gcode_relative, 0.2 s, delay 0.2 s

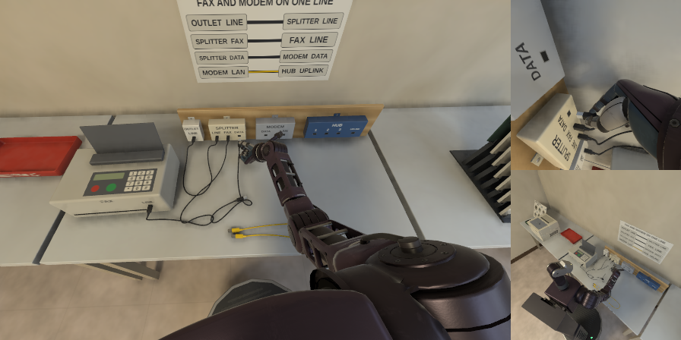R 640 -142 56, 88 46 -7, -7 0 -100, 1, tips 12 28 105, 14 45 106, 5 38 53, -8 36 47, -18 35 42. Base. Head -19 55. Camera 119 -25 656, 54 -18 -82, -32 -95 0

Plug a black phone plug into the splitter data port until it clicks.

G91 G1 X6.0 Y-1.6 Z0.2 A0.4 B1.0 C0.4 S0.0
